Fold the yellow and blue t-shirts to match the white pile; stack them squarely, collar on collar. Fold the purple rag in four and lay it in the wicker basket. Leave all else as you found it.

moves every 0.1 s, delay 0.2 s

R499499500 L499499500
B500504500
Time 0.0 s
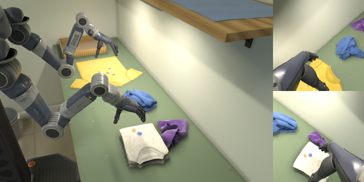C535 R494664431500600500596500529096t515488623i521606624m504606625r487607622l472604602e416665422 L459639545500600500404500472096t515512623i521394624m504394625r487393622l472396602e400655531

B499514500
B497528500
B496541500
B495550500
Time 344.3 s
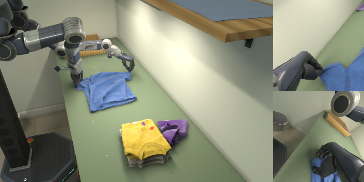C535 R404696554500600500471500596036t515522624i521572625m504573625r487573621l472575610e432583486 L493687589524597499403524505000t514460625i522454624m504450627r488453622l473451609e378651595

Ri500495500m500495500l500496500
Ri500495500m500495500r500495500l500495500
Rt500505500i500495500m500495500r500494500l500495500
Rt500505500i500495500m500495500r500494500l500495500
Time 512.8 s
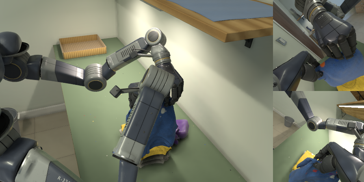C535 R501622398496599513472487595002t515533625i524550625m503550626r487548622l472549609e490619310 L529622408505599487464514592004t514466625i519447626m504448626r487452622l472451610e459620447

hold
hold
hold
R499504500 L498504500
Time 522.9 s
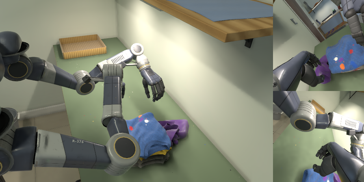C535 R476649443501600502498498600026t515526624i521567626m504568625r488568621l472570609e490623342 L524657464512598482443522579036t515479624i521428625m504428625r488427621l472425610e441638466

R491491478507509501500e498511476 L516499496504491502500
R491493478507509500500e496512478 L515501494503492502500
R492494477506508499500 L514503493502493502500
R492494476504507499500 L513505492502493502500
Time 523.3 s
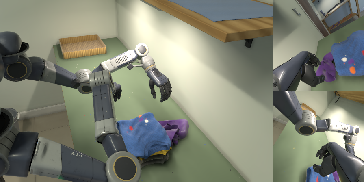C535 R472644435502599514513486598026t515526624i521567626m504568625r488568621l472570609e490627331 L532658463511599489432515571036t515479624i521428625m504428625r488427621l472425610e444636464

R493495475504508499500 L513508491502493502500
R493496475504508498500 L513511490502493502500
R494497474504507498500 L512513489502493502500
R495498473504507499500 L511514488502493501500
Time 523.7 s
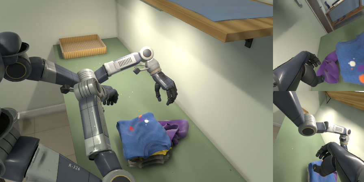C535 R469642424506597522524478594026t515526624i521567626m504568625r488568621l472570609e487632322 L538661460508599492424511564036t515479624i521428625m504428625r488427621l472425610e446634461

R495498473504508499500 L510516487502493501500
R495498478503506499500e490508480 L508513489502494501500
R496499484502504499500e492505484 L505509492502496501500
R498500492e496503491 L501505495
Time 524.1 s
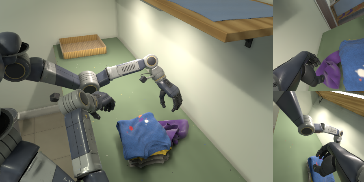C535 R467641413511596527534471589026t515526624i521567626m504568625r488568621l472570609e481637312 L543668455505600496417507556036t515479624i521428625m504428625r488427621l472425610e448635457

R499500498500501500500 L499502498
hold
hold
hold
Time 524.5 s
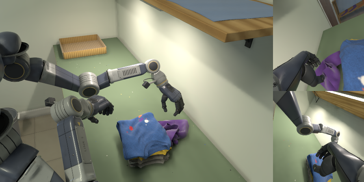C535 R467641410512595528537469588026t515526624i521567626m504568625r488568621l472570609e480638310 L544670453504600498416505554036t515479624i521428625m504428625r488427621l472425610e448636457

hold
L499500499500497500500
L499501499499493499500
L499502499499490499500
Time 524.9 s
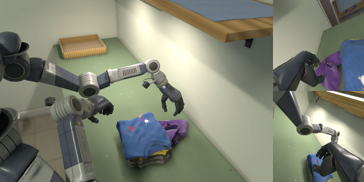C535 R467641410512595528537469588026t515526624i521567626m504568625r488568621l472570609e480638310 L544670453505600497415505552036t515479624i521428625m504428625r488427621l472425610e447636457

L500503500500487499500e492510500
L500505499500485499500
L500506499500485499500
L500506499500486499500
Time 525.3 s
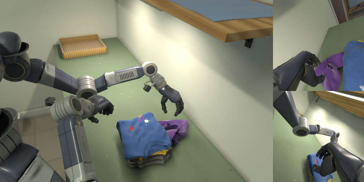C535 R467641410512595528537469588026t515526624i521567626m504568625r488568621l472570609e480638310 L545672453506600498407507535036t515479624i521428625m504428625r488427621l472425610e444641456

L500506499500486498500
L500508499500486498500
L500508500500486499500
L501509500500485499500
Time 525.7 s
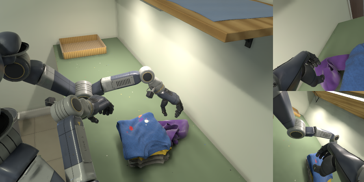C535 R467641410512595528537469588026t515526624i521567626m504568625r488568621l472570609e480638310 L545675453509600499401509514036t515479624i521428625m504428625r488427621l472425610e441646453

L501511500500486499500
L500511499500488499500
L499511499500491499500
L499508500500495499500
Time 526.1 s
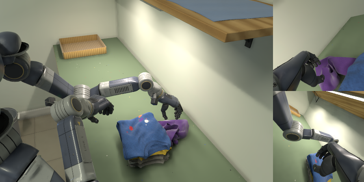C535 R467641410512595528537469588026t515526624i521567626m504568625r488568621l472570609e480638310 L546680453510600501401510492036t515479624i521428625m504428625r488427621l472425610e439649450

L499506500500498500500
L499503500
hold
hold
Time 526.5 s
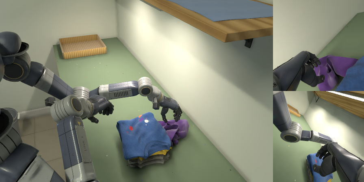C535 R467641410512595528537469588026t515526624i521567626m504568625r488568621l472570609e480638310 L546683453510599501401510488036t515479624i521428625m504428625r488427621l472425610e438650449

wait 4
L499500501
hold
L499499500
hold
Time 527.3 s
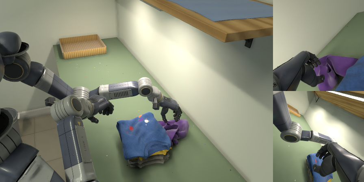C535 R467641410512595528537469588026t515526624i521567626m504568625r488568621l472570609e480638310 L546683453510599501401510488036t515479624i521428625m504428625r488427621l472425610e438650449

Lt500495500i500504500m500504500r500504500l500503500
L499501499500500503500m500505500r500505500l500504500
L499502498500500505500t500495500i500504500m500505500r500505500
Lt500496500i500504500m500505500r500505500l500504500
L499499499500500501500t500496500i500504500m500505500r500505500l500505500
Lt500496500i500504500m500505500r500505500l500505500
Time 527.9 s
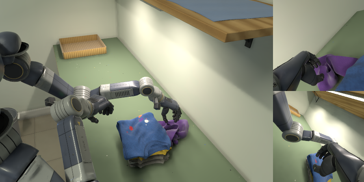C535 R467641410512595528537469588026t515526624i521567626m504568625r488568621l472570609e480638310 L546684453506600501401506488026t515473624i521432625m504433625r488432621l472429610e440649449

Lt500496500i500505500m500505500r500505500l500506500
Lt500496500i500504500m500505500r500505500l500506500
Lt500496500i500505500m500505500r500505500l500506500
Lt500496500i500505500m500506500r500505500l500506500
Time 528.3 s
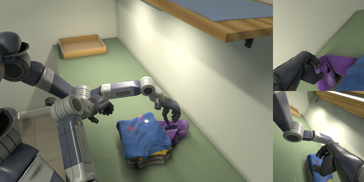C535 R467641410512595528537469588026t515526624i521567626m504568625r488568621l472570609e480638310 L546684453505600501401506488015t515469624i521438625m504439625r488439622l472435610e440648449

Lt500496500i500505500m500506500r500505500l501506500
Lt500496500i500505500m500506500r500505500l501506500
Lt500496500i500505500m500506500r500505500l500506499
Lt500496500i500505500m500506500r500505500l500506499
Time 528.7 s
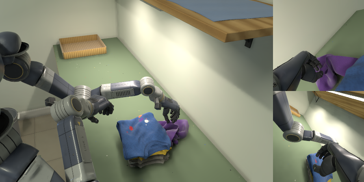C535 R467641410512595528537469588026t515526624i521567626m504568625r488568621l472570609e480638310 L546684453505600501401506488004t515464624i521444625m504446626r488445622l472443610e440649449

Lt500495500i500506499r500505500l500505500
Lt499495500i500506499r500504500
Lt500494500r500503500
Lt500493499
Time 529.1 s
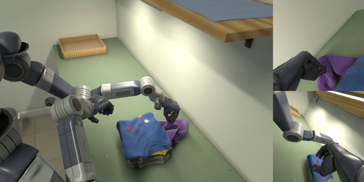C535 R467641410512595528537469588026t515526624i521567626m504568625r488568621l472570609e480638310 L546684453505600501401506488000t515460625i521449626m504452626r488451622l472450609e440649449

Lt500495499i499503499m500502499
Lt501492497i499505498m501503498
Lt501487495i499508497m501504498
Lt500498499i500501499m500497499r500496500l500496500
hold
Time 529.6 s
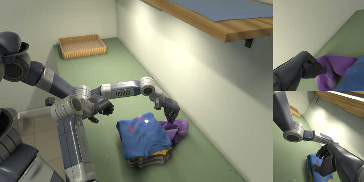C535 R467641410512595528537469588026t515526624i521567626m504568625r488568621l472570609e480638310 L546684453505600501401506488000t515458625i521449626m504453626r488453622l472451610e440649449

Lt500497499
Lt501491497i499506498m500501499
Lt501489496i499507498m501502499
hold
Lt501491497
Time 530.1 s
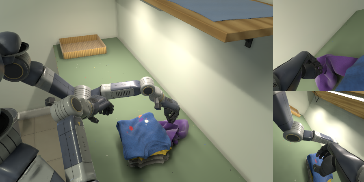C535 R467641410512595528537469588026t515526624i521567626m504568625r488568621l472570609e480638310 L546684453505600501401506488000t515457624i521448626m504450625r488449622l472447610e440649449

Lt501492497
Li499506497
hold
Lt501491497
Lt502489496i500508497m500503499
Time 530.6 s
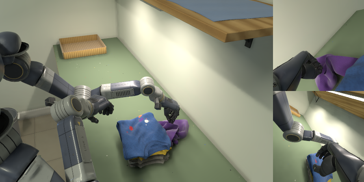C535 R467641410512595528537469588026t515526624i521567626m504568625r488568621l472570609e480638310 L546684453505600501401506488000t514457624i521448626m504450625r488449622l472447610e440649449

L499499500i500508498
L499497500
L498494501t501492497i499507498m500502499
L498491501500501499500t501494498i499505498m500501499
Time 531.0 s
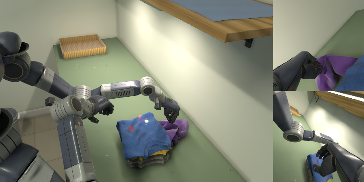C535 R467641410512595528537469588026t515526624i521567626m504568625r488568621l472570609e480638310 L546684453505600501401506488000t515456624i522448626m504450625r488449622l472447610e440648449

L497489501500502499500t501495498
L497489501
L498490501500501500500t501494498i499502499m500501500
L498492501500501499500
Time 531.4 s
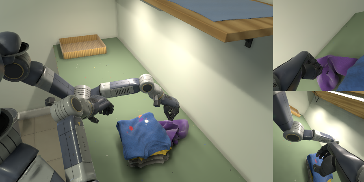C535 R467641410512595528537469588026t515526624i521567626m504568625r488568621l472570609e480638310 L545680453506600501401506489000t514458624i521451625m504450625r488449622l472447610e440648450

L498495501t501492498i500502499
L499498500
Lt502492498i500502499
L499499499t501496499i499500500m500499500
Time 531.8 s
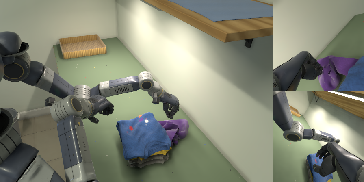C535 R467641410512595528537469588026t515526624i521567626m504568625r488568621l472570609e480638310 L545677454507600501401507490000t514458625i521451625m504451625r488449622l472447610e440648451

hold
Lt501495499i500501500m500500499
Lt502493498i500503499m500501500
L499499500t502492498
Lt501493498
Lt501495498
